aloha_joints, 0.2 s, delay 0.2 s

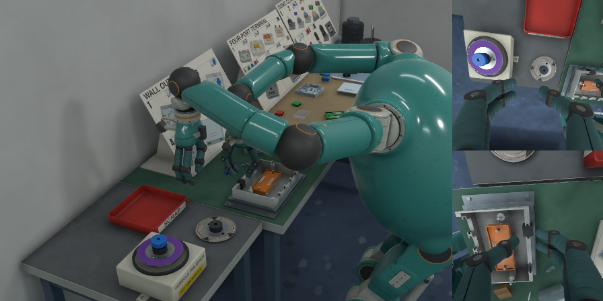R joints 124 1 -79 58 100 -88 86, 418 220 77, 1 -1 -100, 100 -7 1, 26, tips 0 -22 146, 12 21 147, -12 21 147. L joints 112 105 -74 95 -72 104 -73, 427 478 222, 0 0 -100, 0 -100 0, 36, tips 0 27 146, 12 -26 147, -12 -26 147. Torso joints 424. Base. Camera -175 1494 955, 39 -78 -50, -91 -42 -5
[1.959, 1.839, -1.298, 1.651, -1.261, 1.807, -1.271, 0.28, 0.000, 0.027, 0.146, 0.012, -0.026, 0.147, -0.012, -0.026, 0.147, 2.168, 0.017, -1.373, 1.004, 1.737, -1.530, 1.503, 0.21, 0.000, -0.022, 0.146, 0.012, 0.021, 0.147, -0.012, 0.021, 0.147, 0.424, 0.000, 0.000, 0.000]

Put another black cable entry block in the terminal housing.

[1.959, 1.840, -1.298, 1.652, -1.261, 1.806, -1.271, 0.29, 0.000, 0.027, 0.146, 0.012, -0.026, 0.147, -0.012, -0.026, 0.147, 2.141, 0.338, -1.363, 1.454, 1.769, -1.525, 1.771, 0.21, 0.000, -0.021, 0.145, 0.012, 0.021, 0.147, -0.012, 0.021, 0.147, 0.424, 0.000, 0.000, 0.000]
